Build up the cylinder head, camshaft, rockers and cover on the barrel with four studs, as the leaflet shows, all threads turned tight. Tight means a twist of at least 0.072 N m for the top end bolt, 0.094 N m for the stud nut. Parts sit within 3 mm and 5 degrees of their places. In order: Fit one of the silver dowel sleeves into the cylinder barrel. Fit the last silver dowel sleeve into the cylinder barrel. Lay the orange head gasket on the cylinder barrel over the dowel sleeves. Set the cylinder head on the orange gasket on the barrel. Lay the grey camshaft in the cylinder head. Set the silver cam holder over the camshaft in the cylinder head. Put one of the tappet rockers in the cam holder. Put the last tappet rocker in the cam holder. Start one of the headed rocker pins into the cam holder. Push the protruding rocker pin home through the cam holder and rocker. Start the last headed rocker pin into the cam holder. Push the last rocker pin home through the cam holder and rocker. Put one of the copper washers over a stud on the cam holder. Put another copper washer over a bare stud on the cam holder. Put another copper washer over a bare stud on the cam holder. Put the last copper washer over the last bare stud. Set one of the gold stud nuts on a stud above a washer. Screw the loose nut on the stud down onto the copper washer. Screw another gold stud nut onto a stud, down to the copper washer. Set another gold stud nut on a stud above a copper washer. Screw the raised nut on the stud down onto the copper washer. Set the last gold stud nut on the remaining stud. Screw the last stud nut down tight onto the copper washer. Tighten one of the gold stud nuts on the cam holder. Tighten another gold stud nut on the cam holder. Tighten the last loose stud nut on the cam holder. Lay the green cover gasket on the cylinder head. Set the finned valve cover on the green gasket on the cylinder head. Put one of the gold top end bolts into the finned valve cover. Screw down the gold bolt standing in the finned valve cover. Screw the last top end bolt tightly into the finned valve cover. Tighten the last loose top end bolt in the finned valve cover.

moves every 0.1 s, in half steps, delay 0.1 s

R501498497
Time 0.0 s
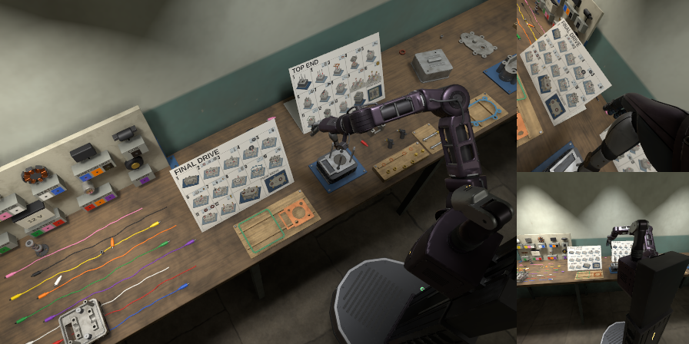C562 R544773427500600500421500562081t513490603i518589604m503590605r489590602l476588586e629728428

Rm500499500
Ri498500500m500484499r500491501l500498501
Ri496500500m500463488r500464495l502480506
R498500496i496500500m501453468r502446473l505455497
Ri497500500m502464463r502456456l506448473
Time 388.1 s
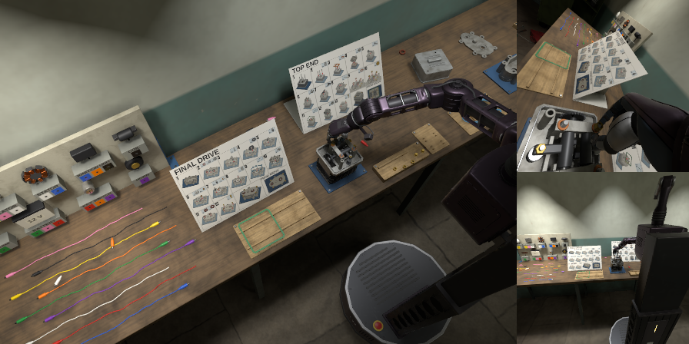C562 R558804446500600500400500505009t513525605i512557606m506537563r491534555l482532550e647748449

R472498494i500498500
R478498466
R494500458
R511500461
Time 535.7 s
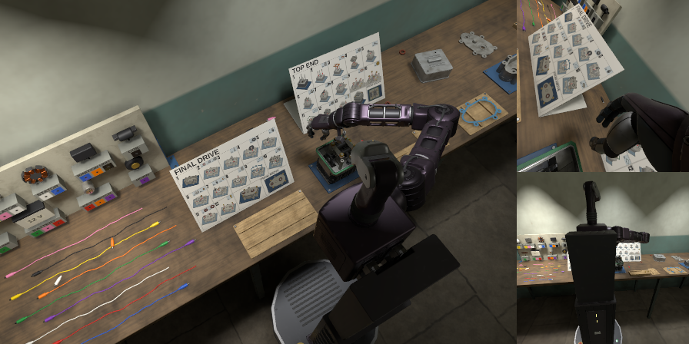C562 R541798447498600503410497543026t513520604i520558605m505559605r492534556l482533550e626741419

hold
B500499500
B501495501
B502489503
B504482505
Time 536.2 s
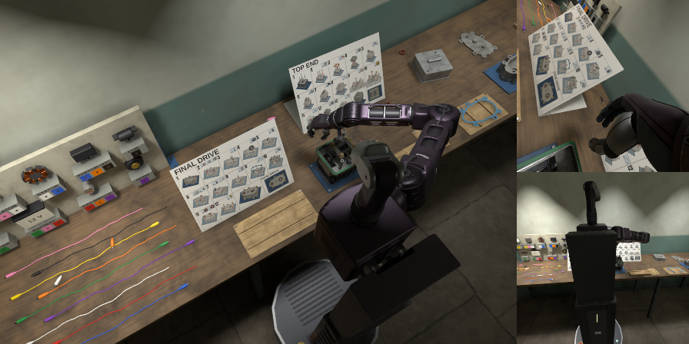C562 R542798448498600503410497542026t513520604i520558605m505559605r492534556l482533550e627741420

B505475506
B506468507
B508463509
B509458510
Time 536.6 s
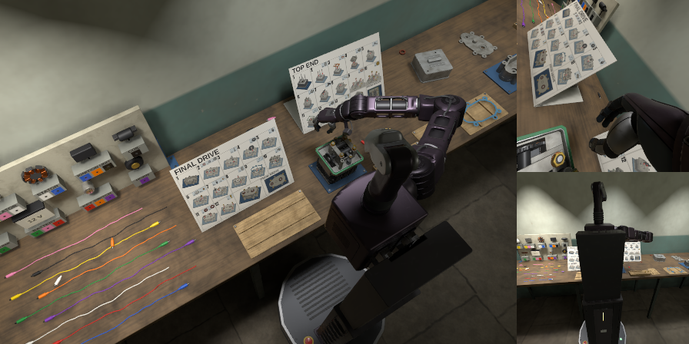C562 R549798456498600503409497541026t513520604i520558605m505559605r492534556l482533550e634741428

B510453511
B510449512
B511446513
B512444513
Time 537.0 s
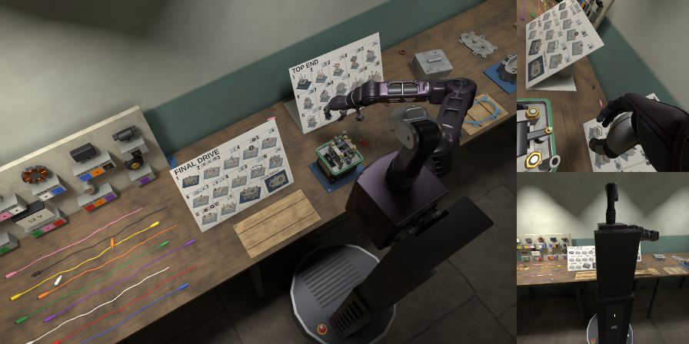C562 R560798470498600503407497537026t513520604i520558605m505559605r492534556l482533550e646741444

B513442514
B513441514
B512442514
B512443514
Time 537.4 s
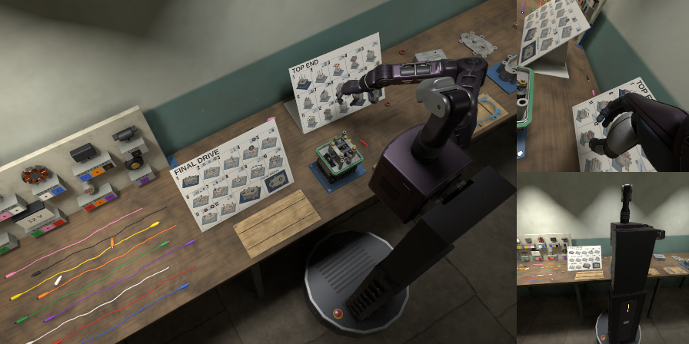C562 R574798488498600503406497534026t513520604i520558605m505559605r492534556l482533550e659741466

B512444514
B511447513
B510450512
B509454511
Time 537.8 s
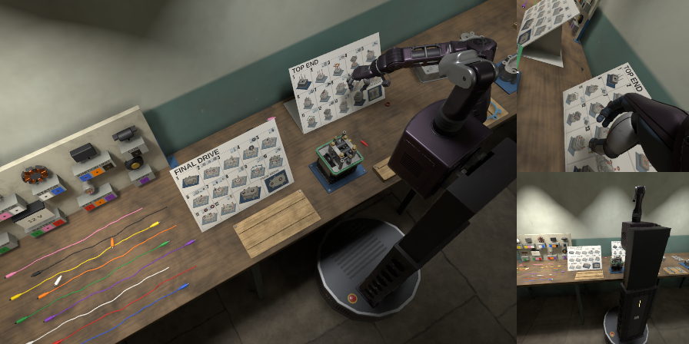C562 R585798505497600503404497529026t513520604i520558605m505559605r492534556l482533550e672742487

B508459509
B507465508
B506471507
B505477506
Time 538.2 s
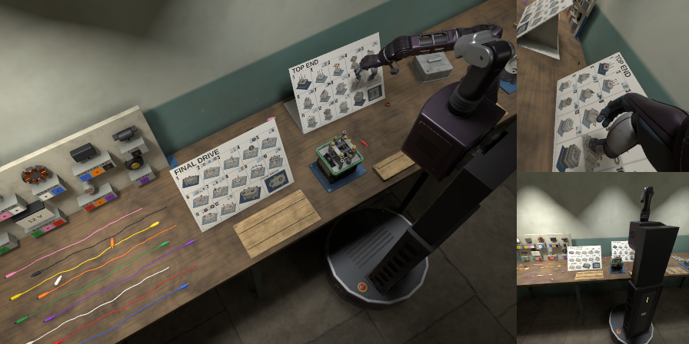C562 R594798517497600502404497527026t513520604i520558605m505559605r492534556l482533550e681742502

B504483504
B502490502
hold
hold
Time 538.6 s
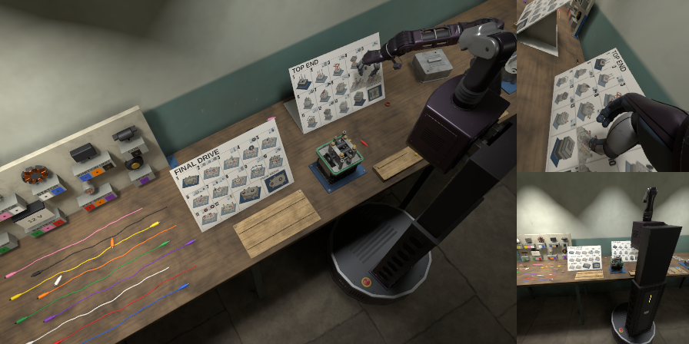C562 R596798522497600502403497526026t513520604i520558605m505559605r492534556l482533550e685742509

hold
hold
hold
hold
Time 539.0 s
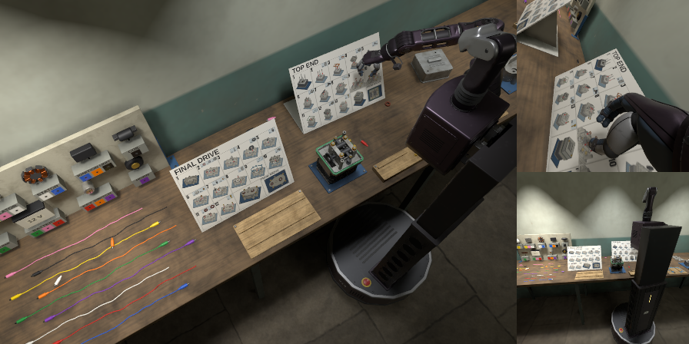C562 R596798521497600503403497526026t513520604i520558605m505559605r492534556l482533550e685741509

hold
hold
R537508519500514500500
R576516542500526500500
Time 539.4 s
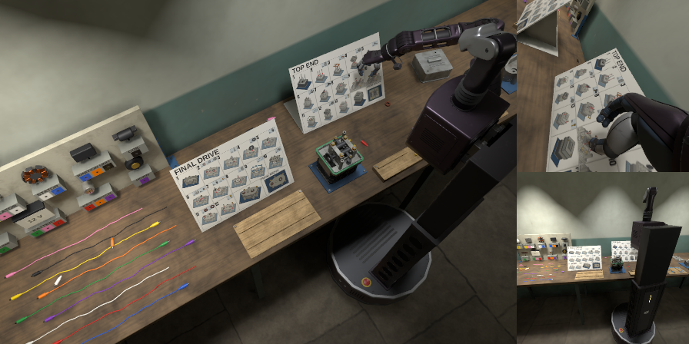C562 R597798522497600502404497527026t513520604i520559605m505559605r492534556l482533550e685741509

R593520551499532498500
R591520550499532498500
R585520548500532500500
R585520548500532500500
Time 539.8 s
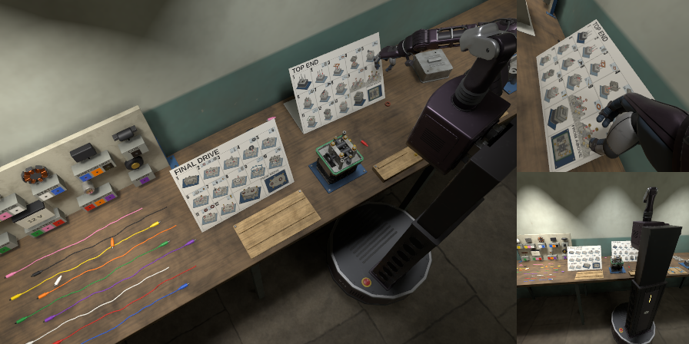C562 R617803533498600502413497549026t513520604i520559605m505559605r492534556l482533550e697738503

R589518551499532498500
R589518551499532498500
R588520549499532498500
R586520550500532500500
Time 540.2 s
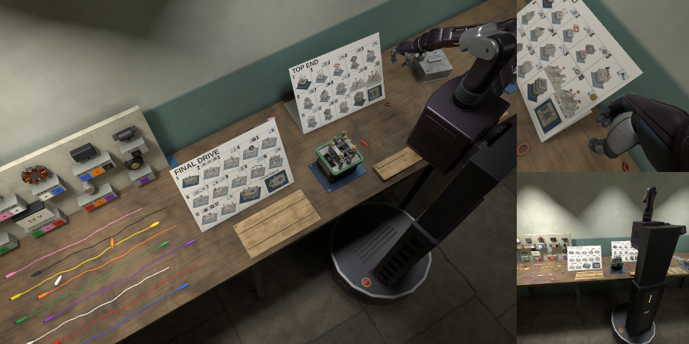C562 R636807544499600502427498569026t513520604i520559605m505559605r492534556l482533550e705733498

R586520550500532500500
R589520551499532498500
R586518550499532498500
R589520551500532500500
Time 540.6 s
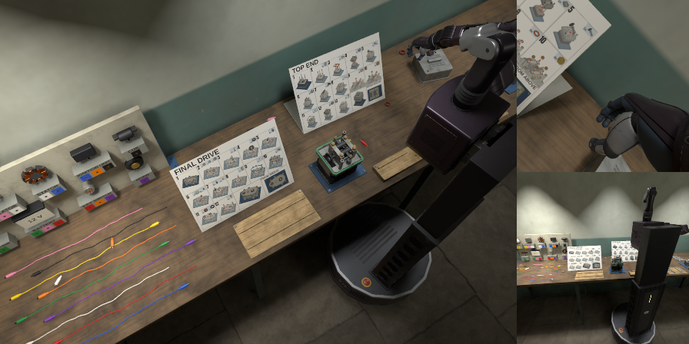C562 R656812556500600501446499584026t513520604i520559605m505559605r492534556l482533550e708731496

R586520550500532500500
R586518550499532498500
R586518550499532498500
R583518548502530499500
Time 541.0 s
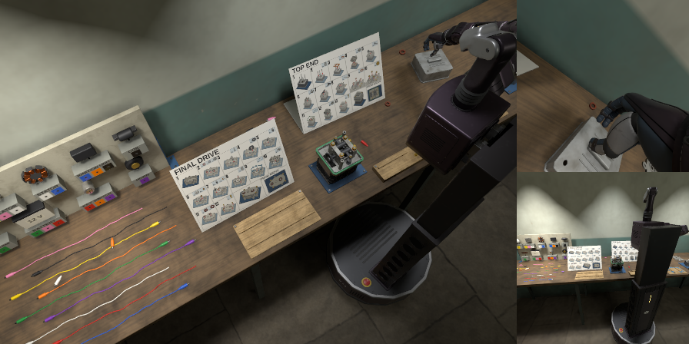C562 R675816567500600500468500595026t513520604i520559605m505559605r492534556l482533550e707733496

R551510530502518499500
hold
hold
hold
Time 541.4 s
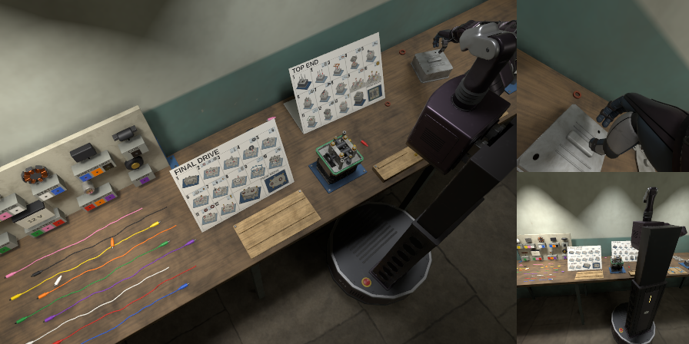C562 R685818573500600500478500598026t513520604i520559605m505559605r492534556l482533550e705736497

hold
hold
R496500497
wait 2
R495498496500502500500
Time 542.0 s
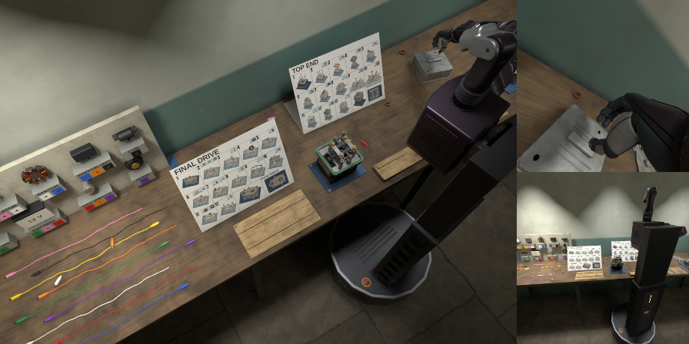C562 R685818573500600500478500598026t513520604i520559605m505559605r492534556l482533550e705736497

hold
hold
R504524495
R508550494499500498500
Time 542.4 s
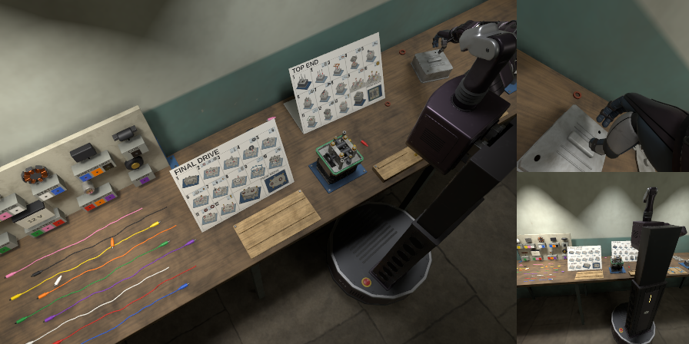C562 R684819572500600500479500598026t513520604i520559605m505559605r492534556l482533550e705736497

R505556493e477530512
R504546494
R500536496
R500530496
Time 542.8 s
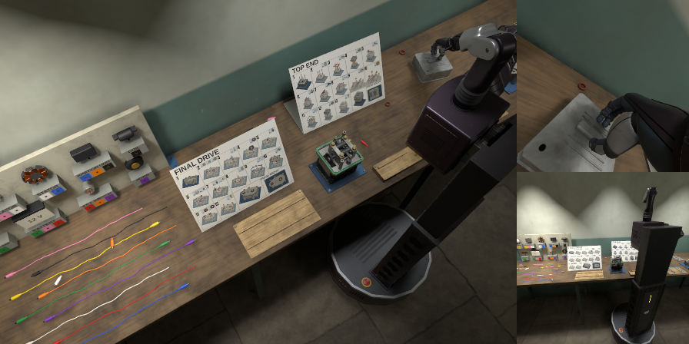C562 R686830572500600500479500598026t513520604i520559605m505559605r492534556l482533550e701741499

R498516496
hold
hold
hold
hold
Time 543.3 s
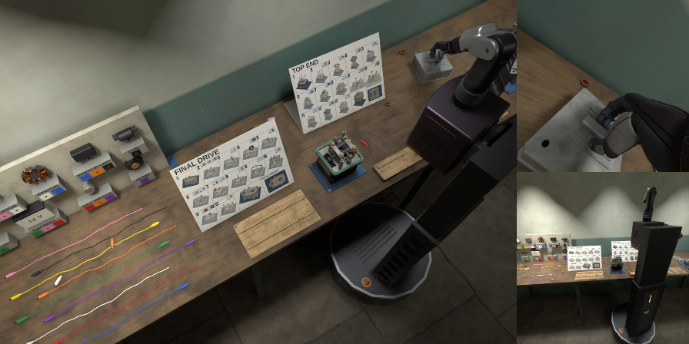C562 R686833572500600500479500598026t513520604i520559605m505559605r492534556l482533550e699745500

hold
R495496496
hold
hold
hold
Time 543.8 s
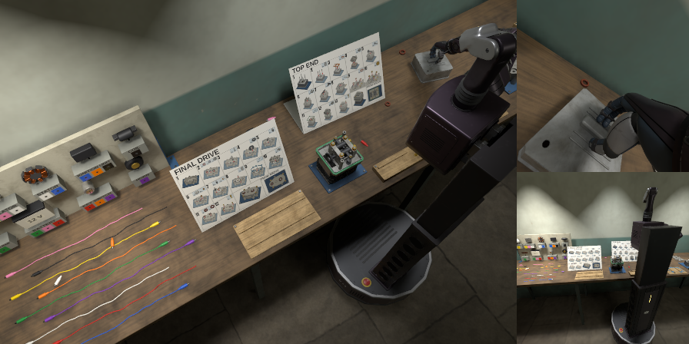C562 R686833572500600500479500598026t513520604i520559605m505559605r492534556l482533550e699745500

Rt500504500i500496500m500495500
hold
Rt500504500i500495500m500495500
Rt500504500i500495500m500495500
Ri500495500m500495500
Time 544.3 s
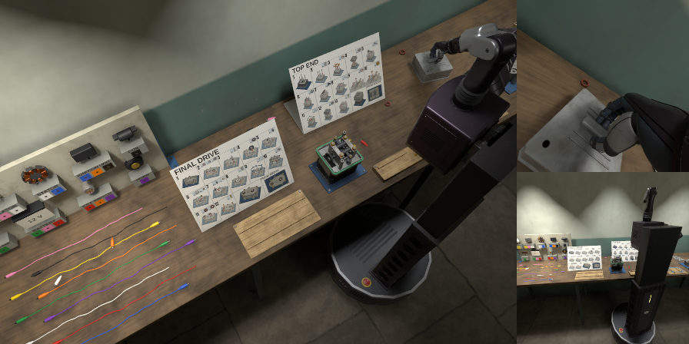C562 R686833572500600500479500598018t513524604i520555605m505554605r492534556l482533550e699745500

Rt500501500i500499500m500500499
Rt501508498i500496499m500496498r500500499l500500499
Rt502518494i499492497m499491496r500500497l501500498
Rt503525489i498487495m499487494
Rt502524490l501500498
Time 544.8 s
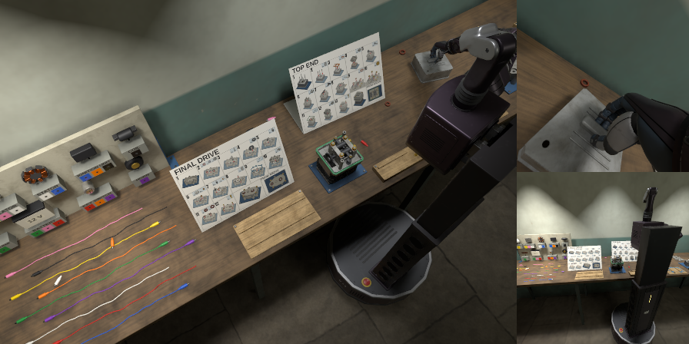C562 R686833572500600500479500598014t513526604i520552605m505552605r492534555l482533550e699745500

Rt502524490i498487495m500487494r500500498l500500498
Rr500500498
Rt503524490r500500498l500500498
Ri498487495r500500498
hold
R495484496r500500498l500501498
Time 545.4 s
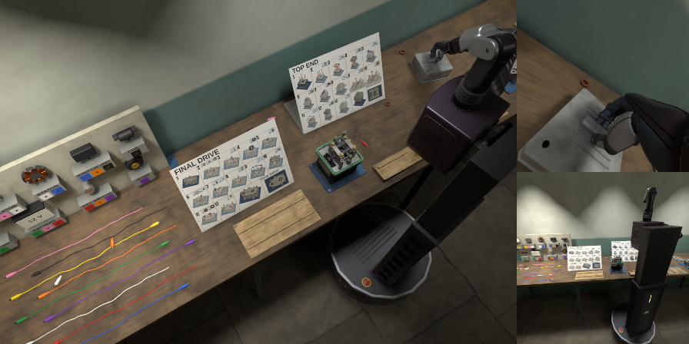C562 R686833571500600500479500598013t513527604i520552605m506552605r492534551l482533546e699745500

R495464496
R485444488500492500500
R464430469500478500500r500501498l500501498
R450424458501468502500
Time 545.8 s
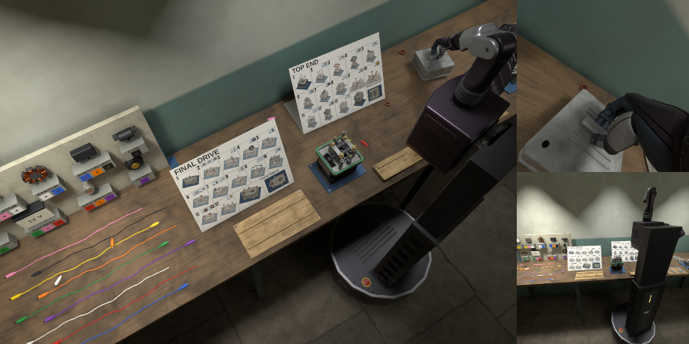C562 R684826570501600499474501597013t513527604i520552605m506552605r492534549l482534544e703740499

R443428455501462502500
R440434452500460500500
R440436452500462500500r499501499
R441438450500462500500
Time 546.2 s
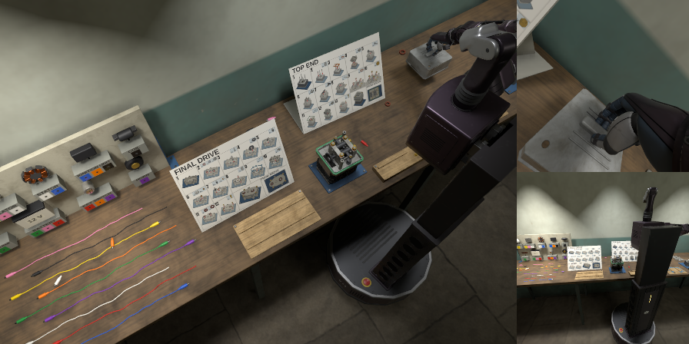C562 R673811561501600500449500586013t513527604i520552605m506552605r492535547l482535543e710730494

R441440450498460501500
R441442450499460503500
R443448450499460503500
R445450450500460500500
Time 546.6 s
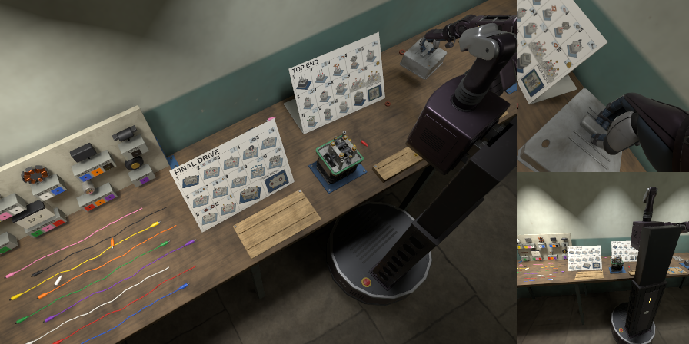C562 R661799551500600500427500568013t513527604i520552605m506552605r491536547l482535543e714724490

R445454450500462500500
R445456450498462501500
R446458447498460501500
R448464446498460501500
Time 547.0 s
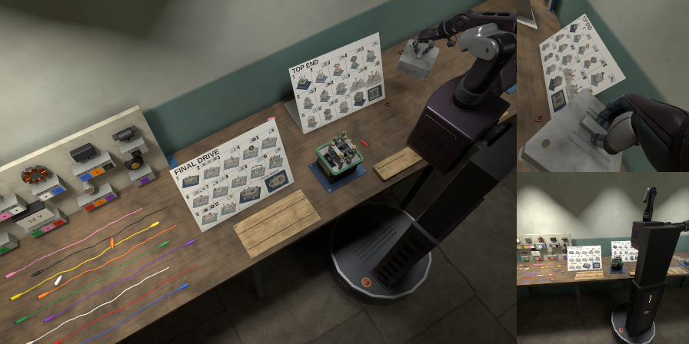C562 R650790541501600500410500544013t513527604i520552605m506552605r491536547l482535543e715722488

R448468446500462500500
R448470446500462500500
R449474445498462501500
R451478444498462501500
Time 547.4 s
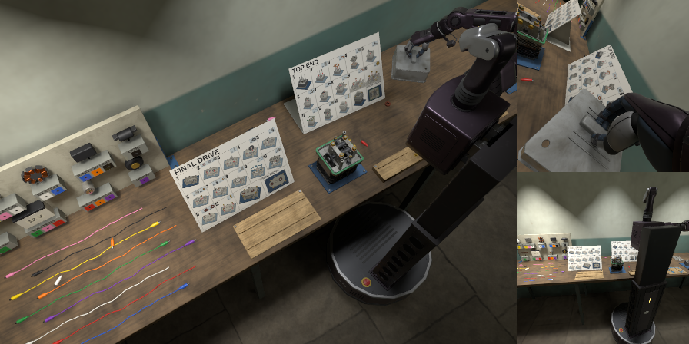C562 R639784529501600500401501516013t513527604i520552605m506552605r491536547l482535543e714722489

R451484444500462500500
R453488443500462500500
R453490443498462501500
R454492440498462501500
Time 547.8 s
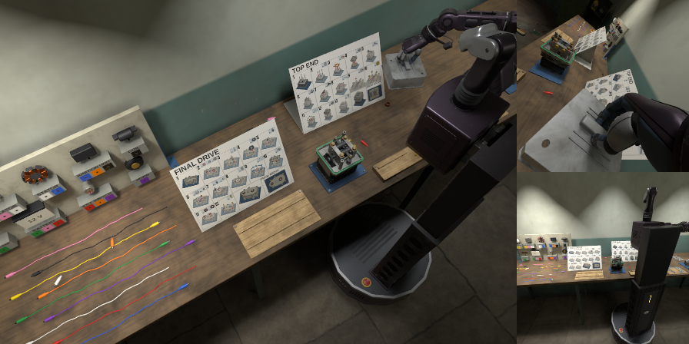C562 R629781517500600500401501487013t513527604i520552605m506552605r491536547l482535543e711725493

R453494439500460500500
R456496440500462500500e466516531
R456496440500462500500
R455496438500462500500
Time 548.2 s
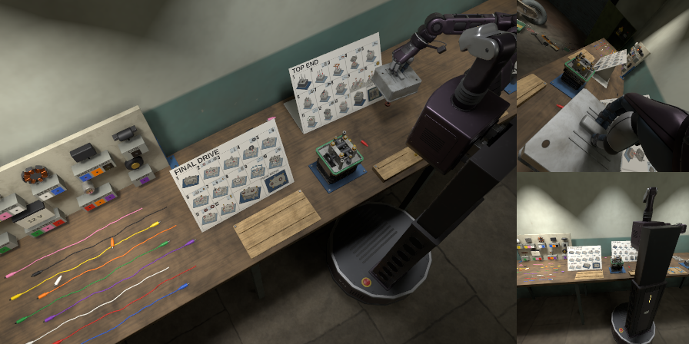C562 R620781505500600500409500459013t513527604i520552605m506552605r491536547l482535543e704730499

R456498437500462500500
R459498438500462500500
R458496436498462501500
R459496433498462501500
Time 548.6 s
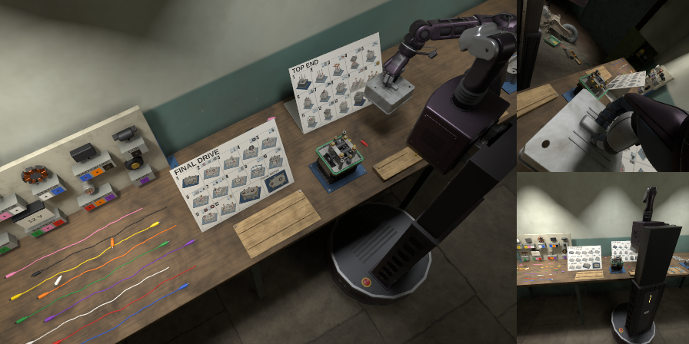C562 R610781491500600501424501435013t513527604i520552605m506552605r491536547l482535543e693735506

R458498432500462500500
R461498432500462500500
R461496432500462500500
R462496430500462500500
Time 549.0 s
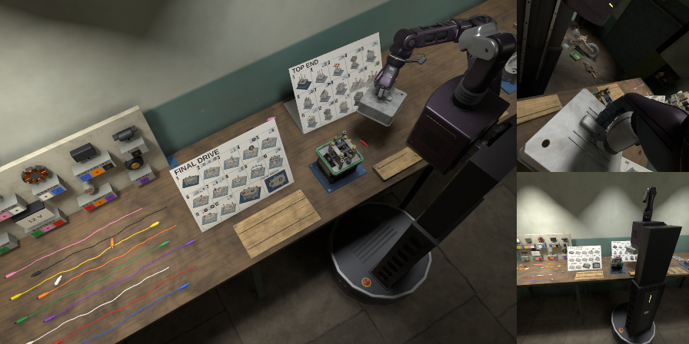C562 R602781477500600500446500416013t513527604i520552605m506552605r491536547l482535543e678740512

R462498430500462500500e411510514
R462498430500462500500e407494512
R464496429500462500500e403494504
R464496426498462501500e400492497
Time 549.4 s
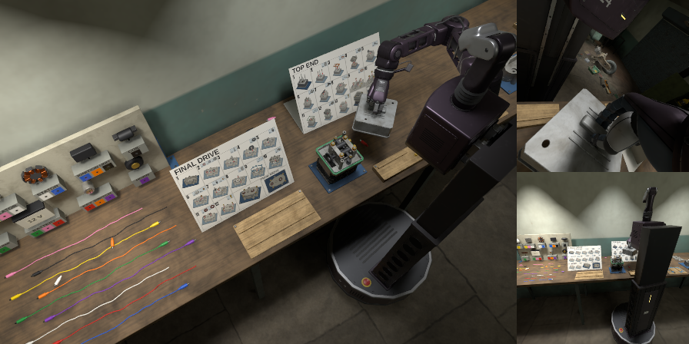C562 R593781463500600501473501404013t513527604i520552605m506552605r491536547l482535543e658743515

R464498426498462501500e396486490
R466496425500464500500e397488483
R466496425500464500500e398482476
R468498424500462500500e398480467
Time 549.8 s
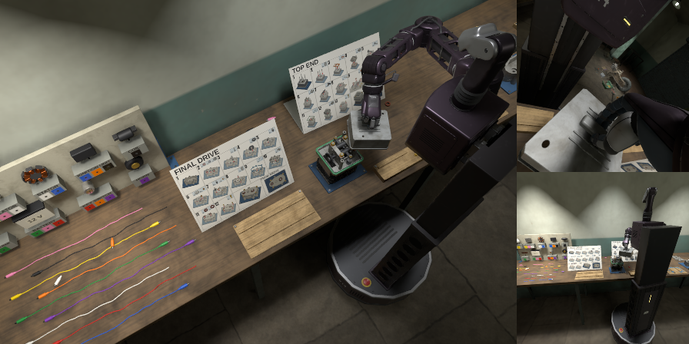C562 R586781447500600500501500400013t513527604i520552605m506552605r491536547l482535543e635741513

R468496424500462500500e403486460
R468496424500464500500e407480453
R470498428500466500500e412478446
R473498429499466503500e422482443
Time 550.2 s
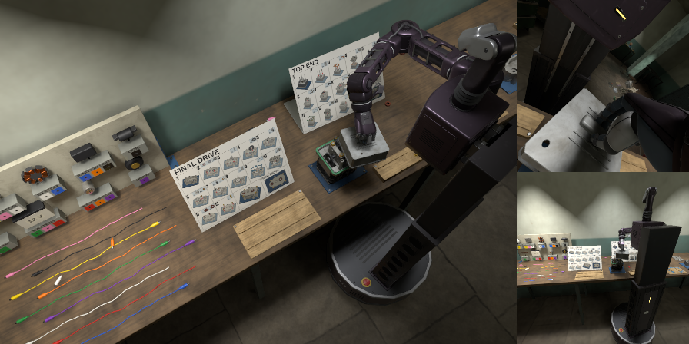C562 R579781431501600500529500404013t513527604i520552605m506552605r491536547l482535543e613737504

R473496430499466503500e424486435
R481496445500474500500
R491498473500488500500
hold
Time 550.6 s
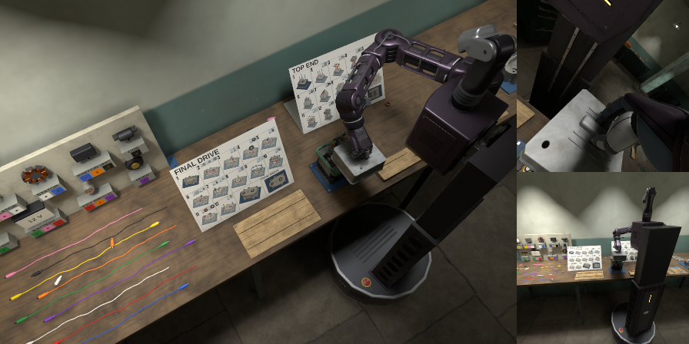C562 R574781418500600501549500413013t513527604i520552605m506552605r491536547l482535543e597734492

hold
R503496501
hold
R501498497
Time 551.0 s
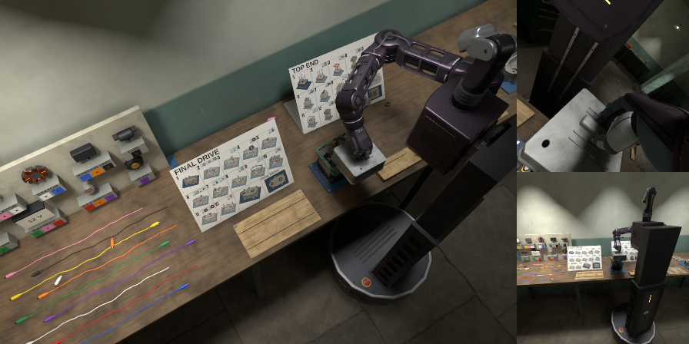C562 R574781419500600500549500413013t513526604i520552605m506552605r491536547l482535543e597734491

R504500498
hold
hold
hold
